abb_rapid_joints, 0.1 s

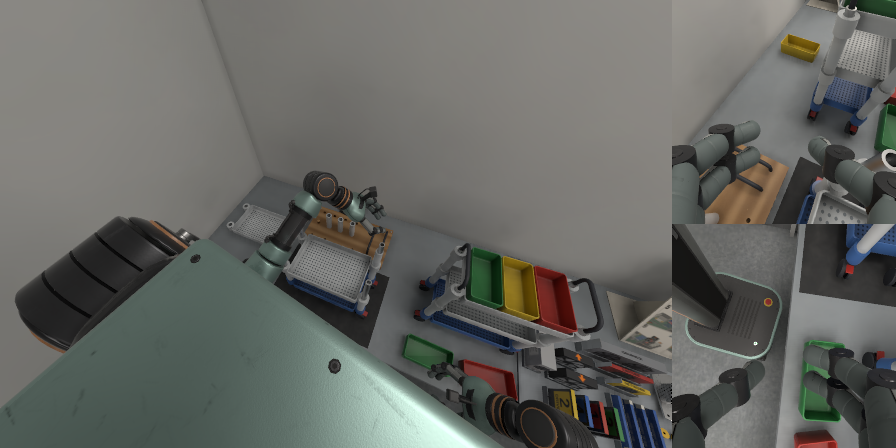R joints -34 14 135 36 -95 -7, 231 -169 215, -1 42 -91, 94 32 14, 30, tips 0 -24 145, 12 23 146, -12 23 147. L joints 5 12 112 50 -83 44, 518 142 322, 41 -62 -67, -84 -54 -2, 37, tips 0 28 145, 12 -27 146, -12 -27 147. Torso joints 879. Base. Head 33 55. Camera 113 39 878, 48 31 -82, 55 -84 0
T_ROB_R: MoveAbsJ [-34.2,14.3,135.3,36.4,-95.2,-6.7], vmax, fine, tool0;
T_ROB_R: g_MoveTo 29.6;
T_ROB_R: Set_thumb [0.0,-23.8,145.1];
T_ROB_R: Set_index [11.5,23.0,146.4];
T_ROB_R: Set_middle [-11.5,22.7,146.8];
T_ROB_L: MoveAbsJ [4.6,12.4,112.0,49.7,-82.8,43.8], vmax, fine, tool0;
T_ROB_L: g_MoveTo 37.4;
T_ROB_L: Set_thumb [0.0,27.9,145.0];
T_ROB_L: Set_index [11.5,-26.7,146.4];
T_ROB_L: Set_middle [-11.5,-26.6,146.7];
Set_torso [878.8];
Set_base [0.0,0.0,0.0];
Set_head [33.0,55.0];

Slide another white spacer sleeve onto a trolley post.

T_ROB_R: MoveAbsJ [-33.9,12.1,135.5,34.5,-96.7,-7.8], vmax, fine, tool0;
T_ROB_R: g_MoveTo 29.7;
T_ROB_R: Set_thumb [0.0,-23.9,145.1];
T_ROB_R: Set_index [11.5,23.7,146.2];
T_ROB_R: Set_middle [-11.5,22.9,146.0];
T_ROB_L: MoveAbsJ [4.5,13.6,111.6,50.9,-82.1,43.7], vmax, fine, tool0;
T_ROB_L: g_MoveTo 37.2;
T_ROB_L: Set_thumb [0.0,28.0,145.0];
T_ROB_L: Set_index [11.5,-26.8,146.3];
T_ROB_L: Set_middle [-11.5,-26.7,146.7];
Set_base [2.9,14.4,1.1];
